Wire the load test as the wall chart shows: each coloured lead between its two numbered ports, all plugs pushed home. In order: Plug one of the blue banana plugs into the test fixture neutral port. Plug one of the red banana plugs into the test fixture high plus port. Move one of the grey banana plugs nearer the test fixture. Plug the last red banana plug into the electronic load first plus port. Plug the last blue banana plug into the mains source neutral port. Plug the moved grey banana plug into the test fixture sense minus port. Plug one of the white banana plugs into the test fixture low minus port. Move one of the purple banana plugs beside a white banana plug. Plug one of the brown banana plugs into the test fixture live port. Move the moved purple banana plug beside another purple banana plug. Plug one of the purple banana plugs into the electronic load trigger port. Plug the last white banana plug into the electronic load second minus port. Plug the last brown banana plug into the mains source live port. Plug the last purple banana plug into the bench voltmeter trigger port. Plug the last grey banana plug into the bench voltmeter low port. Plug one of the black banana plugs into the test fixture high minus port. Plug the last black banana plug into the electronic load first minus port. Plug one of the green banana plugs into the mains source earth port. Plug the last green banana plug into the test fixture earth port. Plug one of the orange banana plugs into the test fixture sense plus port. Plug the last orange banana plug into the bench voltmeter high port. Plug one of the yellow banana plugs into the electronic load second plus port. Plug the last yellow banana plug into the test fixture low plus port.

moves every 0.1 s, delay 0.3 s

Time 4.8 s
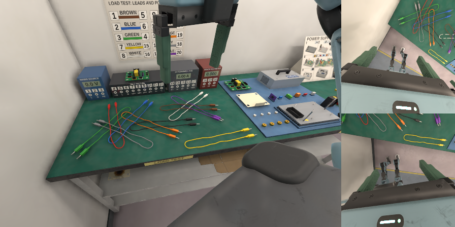C543 R510529310500600501585500553110e581503320 L417504302500600500585500553110e421486234 E468543

hold
R500497500e497504504 L500497499
R500491499e491509511 L501490499e502492499
R500483499501500500500e487507513 L501481499501500500500e504483499
R501476499e490495507 L501475499e508478499
R501471499e495483500 L501471498e516477503
R501472499500500501500e499477496 L501471498500500501500e518477503
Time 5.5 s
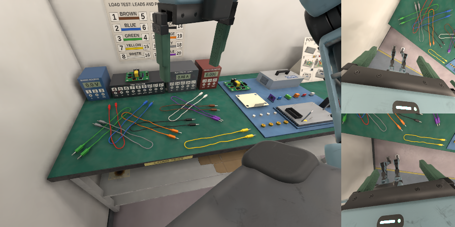C543 R509529311499600501585500553110e578508323 L416504303500600501585500553110e421488235 E468543

R501475499e501477495 L501473499e516477502
R501477499501500500500e502477495 L500476500e513479502
R500477500e502476494 L501477500500500500500e513480502
R500478500e502476493 L503473497501500500500e515478500
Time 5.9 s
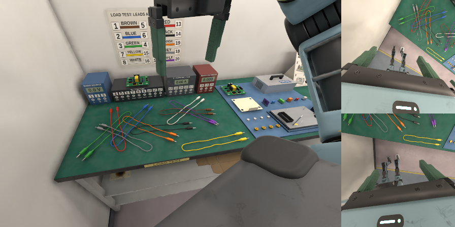C543 R507528314498600502585500553110e573513328 L415502305499600502585500553110e424488239 E468543

R500479500e502477493 L507457489504500502500e517469490
R499482500499500500500e502479492 L510448483506500504500e517464482
R499489501e503482492 L510457483505500504500e512465479
R498500503499500499500 L505480491e506481487
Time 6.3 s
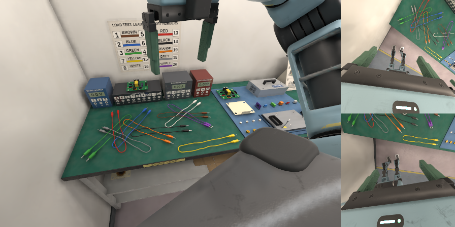C543 R504530320499600503585500553110e571515331 L412502310499600503585499553110e427491246 E468543

R498504504499500499500 L500496499e502496496
Le500504502
hold
hold
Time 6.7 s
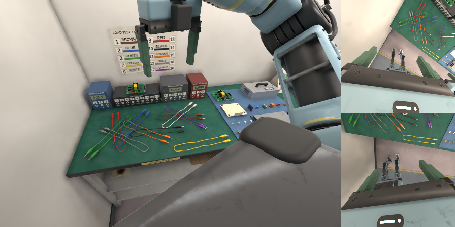C543 R499536327500600501585500553110e567517335 L411497312495599509585500553110e428487246 E468543

hold
hold
L499502502500499500500
L499504503
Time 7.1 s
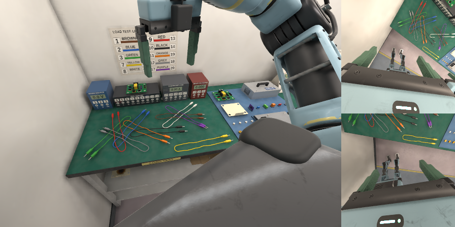C543 R499535327500600501585500553110e567516335 L411496311494599509585500553110e428487245 E468543

L500505503500498499500
L500507504500497499500
L499511506500496499500
L499514508500495499500
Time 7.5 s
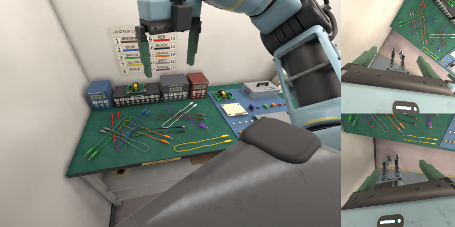C543 R499535327500600501585500553110e567516335 L411498312495599509584500555110e428487245 E468543

L499516509499494498500
L500518510499494498500e493508504
L501521511500494498500e490504501
L501523511500493498500e491503500
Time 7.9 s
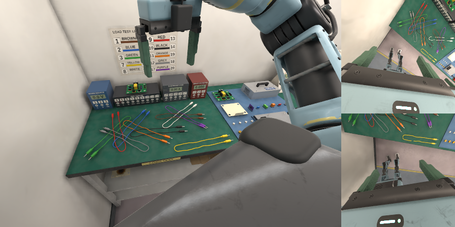C543 R499535327500600501585500553110e567516335 L411503314496600508580499560110e427487245 E468543

L502525512500492498500e492505502
L504528513500492498500e489507503
L506529513500491497500
L508530513500491497500
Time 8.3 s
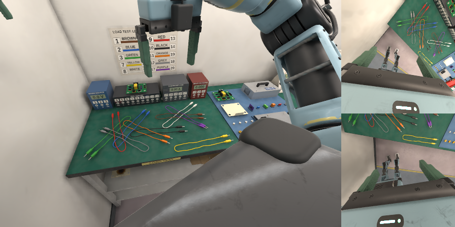C543 R499535327500600501585500553110e567516335 L411512319498600507574497568110e424490246 E468543

L510531513500491497500e490509502
Re500501500 L513532512501491496500e486510502
L516531512502490496500e486509499
L518537512501489495500e487513504
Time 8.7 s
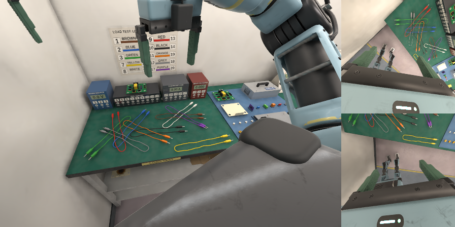C543 R499535327500600501585500553110e567516335 L414525325501600506564494577110e420493247 E468543

L522528511503489495500e487509500
L523531509503488493500e485511501
L524529508502487491500e484512501
L523528506501485489500e484516502
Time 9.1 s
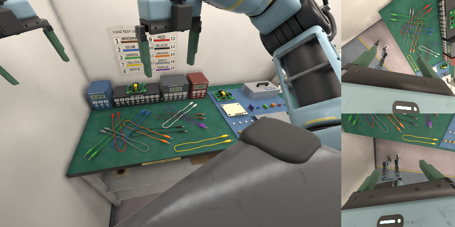C543 R499535327500600501585500553110e567516334 L421539330507599509551489586110e415497248 E468543

L522530505499483487500e484518502
L520529504498480485500e483519502
L519526503496478484500e484520502
L517527501493476483500e484523502
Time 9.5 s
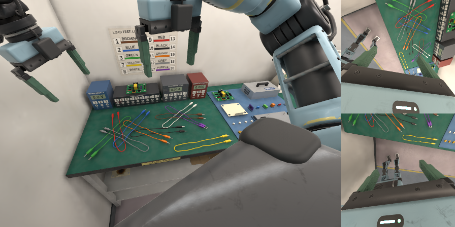C543 R499535327500600501585500553110e567516335 L431552333518597513530482594110e408503249 E468543

L517527500491475482500e484524501
L499500500500499500500
hold
L500500500500500500500
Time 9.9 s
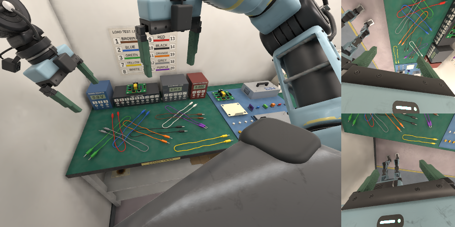C543 R499535327500600501585500553110e567517335 L437560334530594515507482598110e403510250 E468543

hold
L499500500
B501499499
B503496495
B507492489
B512487483
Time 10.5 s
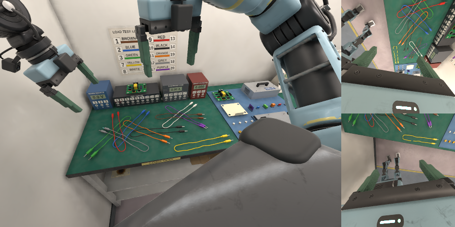C543 R499535327500600501585500553110e567516335 L437560334530594515506482598110e403509250 E468543

B517483477
B520478471
B523474465
L501500501 B526471461
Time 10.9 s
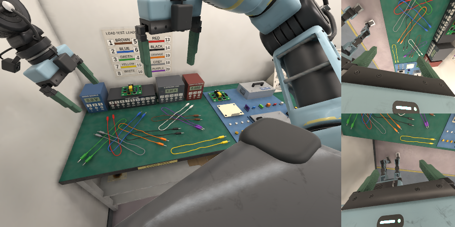C543 R499535327500600501585500553110e567516335 L437560334530594515506482598110e403509250 E468543

B529468458
B531465454
B532463451
B533462449
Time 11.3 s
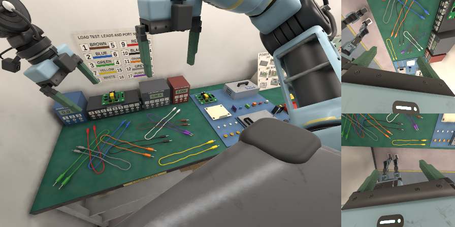C543 R499535327500600501585500553110e567516335 L437560334530594515506482598110e403509250 E468543

B534460448
B535460448
B535460448
B534461448
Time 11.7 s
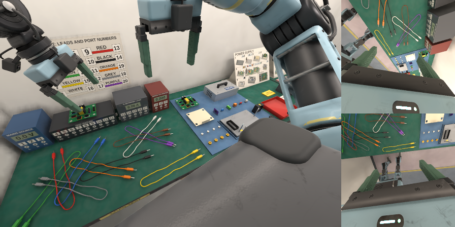C543 R499535327500600501585500553110e564516333 L437560334530594515506483598110e402509245 E468543

B533462450
B531465453
B529467457
B526470460
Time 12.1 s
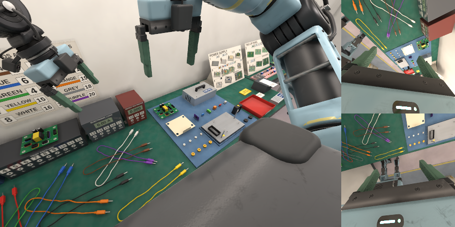C543 R499535327500600501585500553110e565516333 L437560334530594515506483598110e402509245 E468543

B524473464
B521477469
B517481475
B513486481
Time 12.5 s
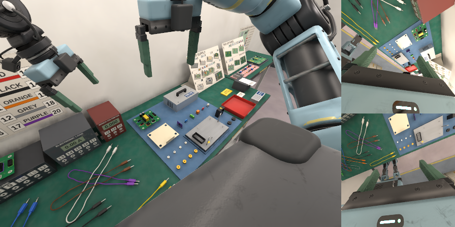C543 R499535327500600501585500553110e565516333 L437560334530594515506483598110e402509246 E468543

B509491487
B505495493
hold
hold
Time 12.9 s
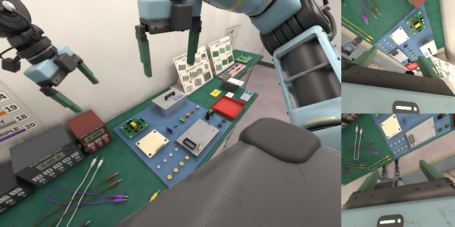C543 R499535327500600501585500553110e566516334 L437560334529594515506483598110e402509248 E468543

hold
hold
hold
E502500
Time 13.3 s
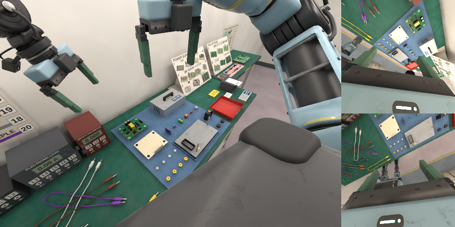C543 R499535327500600501585500553110e567516335 L437560334530594515506482598110e403509250 E468543

E516501
E543503
E578505
E609507
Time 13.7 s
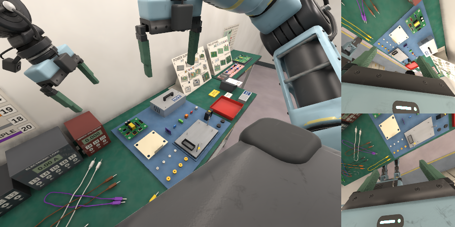C543 R500535327500600501585500553110e568516334 L437560334530594515507482598110e403509250 E468543

E631509
E641510
E638509
E621508
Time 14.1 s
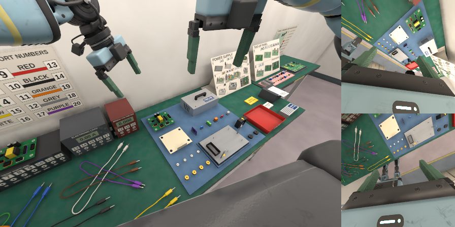C544 R532534321500600501598500522110e598516306 L475559349533594504538482591110e415509281 E487544

E591506
E555504
hold
hold
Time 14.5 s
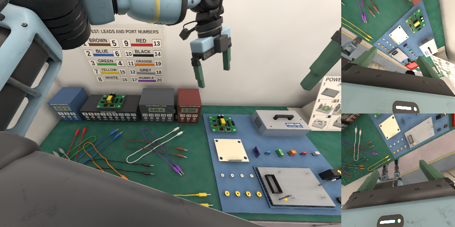C547 R579533286501600501592500462110e625515235 L548559341529594485584482552110e460508320 E522547

hold
hold
hold
hold
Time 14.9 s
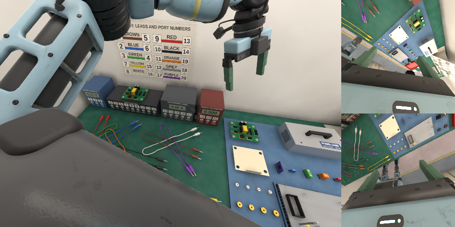C547 R584533279501600501588500453110e625515224 L558558336528594482588482544110e469508323 E528547

hold
L501500499
L503501497498500499500
L505503494496499497500
L508504491494498496500
L511505488493498495500
L514504484491498494500
L516504481488497493500
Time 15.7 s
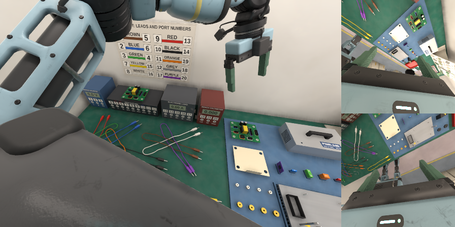C547 R584533279501600501588500453110e625515224 L560559335530593479588482545110e469509324 E528547

L517503479486496491500
L518501478484495490500e497523511
L519498477482494490500e497526511
L520495476480493490500e497527510
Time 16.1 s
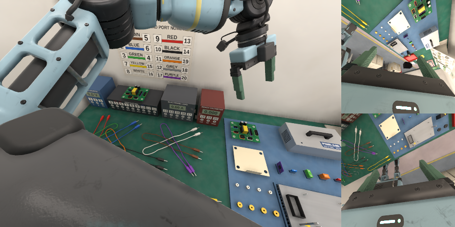C547 R584533279501600501588500453110e625515224 L565561328538587468584481550110e469513326 E528547

L520491477477492489500
L519487479475491489500
L517483484473490489500
L514478489470488490500e492537508
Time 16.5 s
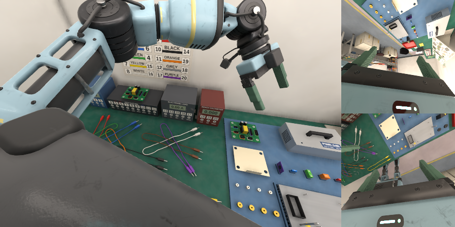C547 R584533278501600501588500453110e625515224 L573560318553570452577485562110e468523330 E528547

L512476495468487490500e490541507
L509474503466487491500e489541505
L505473512465486492500e488541503
L500473522463485492500
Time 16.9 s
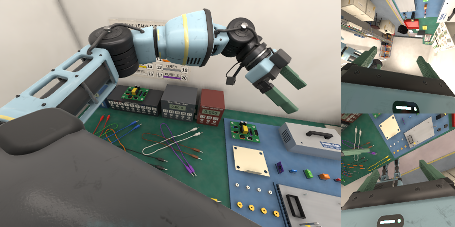C547 R584533279501600501588500453110e625515224 L581551311572533439563506577110e464541334 E528547

L495474531461485492500
L490480540460485493500
L484485548459485494500e482545494
L478493556458485495500e480546491
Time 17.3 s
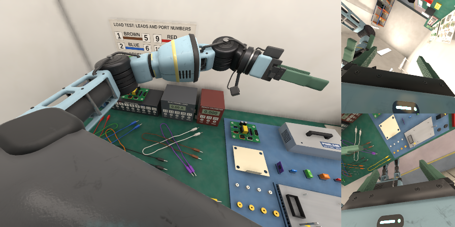C547 R584533279501600501588500453110e625515224 L583541316585498447550536578110e460553335 E528547

L471501561457485495500
L465510564457485495500
L459520565457486495500
L453529564457486495500
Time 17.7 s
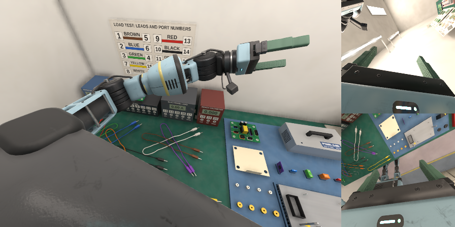C547 R584533278501600501588500453110e625515224 L577535336592467478539574554110e452571333 E528547

L448536562458486495500
L444543556459485495500
L439550550460485495500
L436554543461486494500
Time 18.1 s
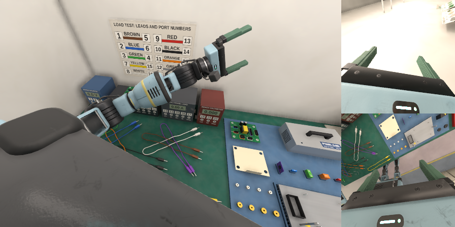C547 R584533278501600501588500453110e625515224 L559542364590462522538592507110e441588327 E528547

L434556535463486494500
L433557526464486495500
L432557518466486496500e470517471
L433555510468486496500e471514470
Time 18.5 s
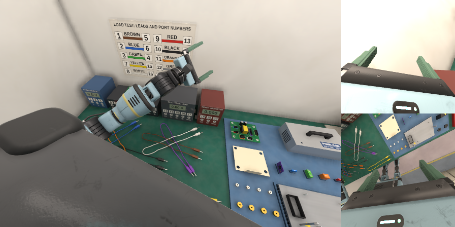C547 R584533278501600501588500453110e625515224 L534563385579480558548579462110e428600316 E528547

L433554503469485497500e472511471
L432550499471485498500e472507472
L433547494473485499500
L436542489475485499500
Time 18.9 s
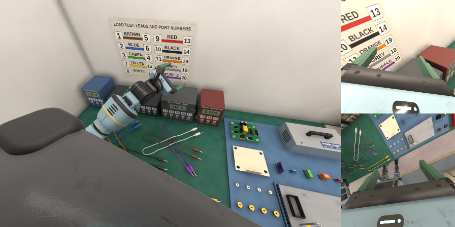C547 R584533278501600501588500453110e625515224 L505588394565510575562550440110e414608304 E528547

L439538484476485500500e476499475
L442533481478485500500e478498477
L447527478480486501500e478496479
L450524477481487501500e479494481
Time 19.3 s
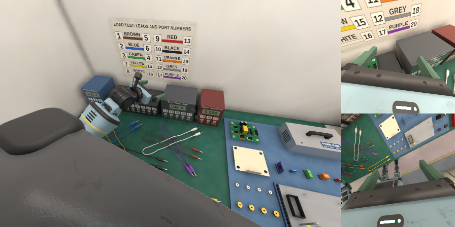C547 R584533279501600501588500453110e625515224 L473610390547544577578520441110e399609290 E528547

L454518477483488501500
L459515477485489502500
L464512477487490502500
L468509479488491502500
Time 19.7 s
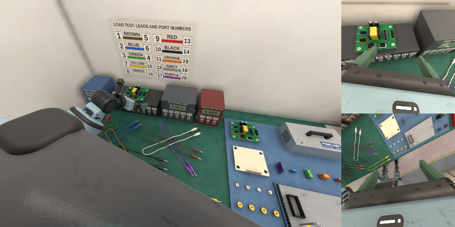C547 R584533278501600501588500453110e625515224 L452620382533563570588507453110e392607283 E528547

L471507480489492502500
L475505482491493503500e488491492
L479504484492493503500e489491493
L483502487494494502500e492493495
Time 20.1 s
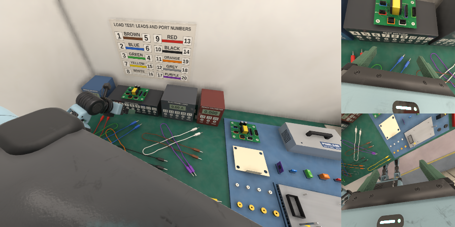C547 R584533279501600501588500453110e625515224 L436625372522577560594500466110e385604276 E528547

L487501489495496501500
L490502491496497501500
L493500495498498501500
L496500497498499501500
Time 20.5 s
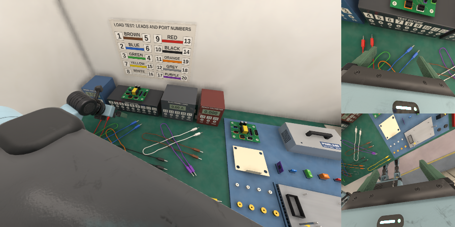C547 R584533279501600501588500453110e625515224 L426627364513585552597500476110e380601272 E528547

L499500499
hold
hold
L503502502500503500493
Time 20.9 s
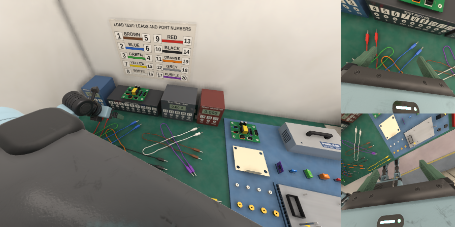C547 R584533279501600501588500453110e625515224 L423627362511587549598500478110e380600272 E528547

L507506504500507500472
L514511507500514500500
L521515510500520500468
L525518512500524500500
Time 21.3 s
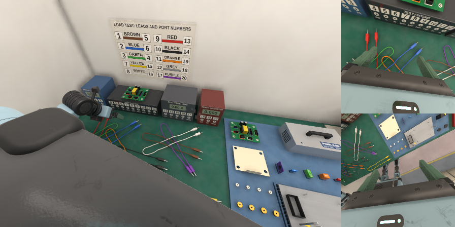C547 R584533279501600501588500453110e625515224 L424627362511587548597500477103e380600272 E528547

L526519512500527500466
L526519512500527500500
L524518511500525500481
L518514508500519500500
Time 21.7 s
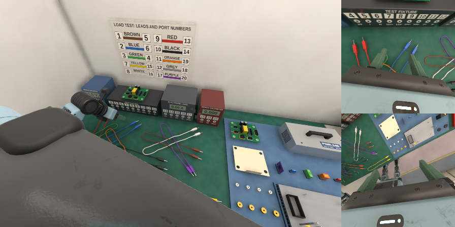C547 R584533279501600501588500453110e625515224 L432634366524587544588500452056e380598277 E528547

L513510506500513499500
L508506504500507499500
L505504502
L502502501
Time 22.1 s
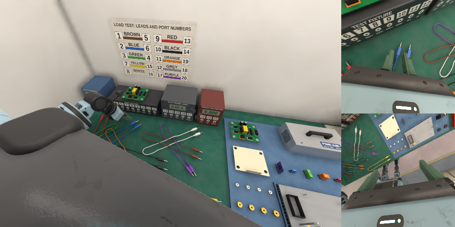C547 R584533279501600501588500453110e625515224 L442641371538587532565500424023e382596286 E528547

hold
hold
hold
hold
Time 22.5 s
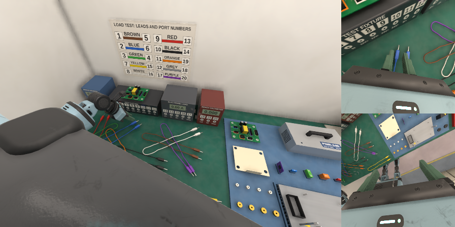C547 R584533279501600501588500453110e625515224 L445643372540586530560499420023e384597289 E528547

L501505500
L502511500
L502517500500501500500
L502521501
L501521501
L500517500
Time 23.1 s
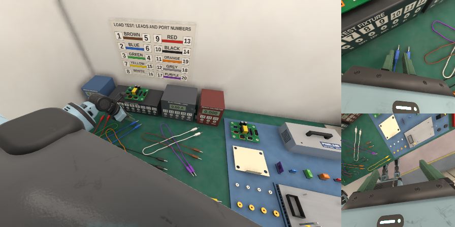C547 R584533279501600501588500453110e625515224 L445645372540586530560499420023e385598288 E528547

L500512500
L500508500
L500506500500500501476
hold
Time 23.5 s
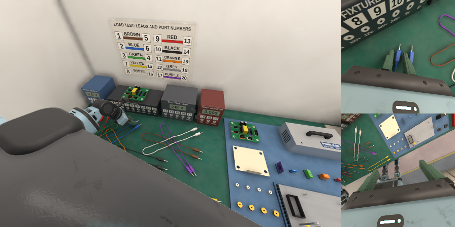C547 R584533279501600501588500453110e625515224 L445653372541586530560499420023e387601288 E528547

hold
hold
hold
hold
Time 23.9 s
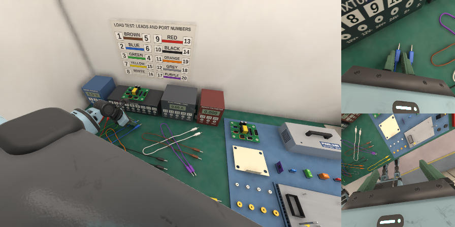C547 R584533279501600501588500453110e625515225 L446654372541586529559499419011e388601288 E528547

hold
L498499502
L498490502501498501500
L495474504501494500500
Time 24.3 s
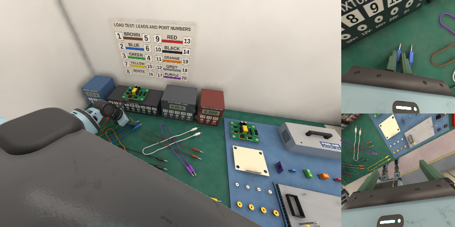C547 R584533279501600501588500453110e625515224 L446654372541586529559499419011e388601288 E528547

L489463505500490499500
L479470509500483499500
L471485513501476499500e497501493
L466493516501473499500
